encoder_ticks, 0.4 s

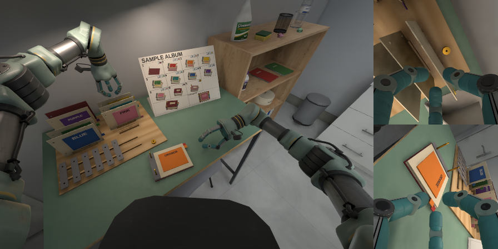R joints 57 30 -65 68 -77 97 116, 482 -43 61, -39 86 -33, 68 52 52, 22, tips 0 -19 146, 16 9 147, -16 10 147. L joints 96 34 -92 48 -129 107 17, 669 386 166, 13 10 -99, 78 60 16, 22, tips 0 19 147, 16 -10 147, -16 -10 147. Torso joints 405. Base. Camera 108 5 560, 68 4 -73, 5 -100 0
2696,2385,1308,2818,1169,3148,3363,22,0,-19,146,16,9,147,-16,10,147,3139,2440,1001,2598,584,3264,2245,22,0,19,147,16,-10,147,-16,-10,147,405,0,0,2048

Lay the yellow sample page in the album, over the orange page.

2696,2384,1308,2818,1169,3149,3363,22,0,-19,146,16,9,147,-17,10,147,3115,2441,1008,2595,585,3239,2256,23,0,20,147,17,-10,147,-16,-10,147,405,0,0,2048
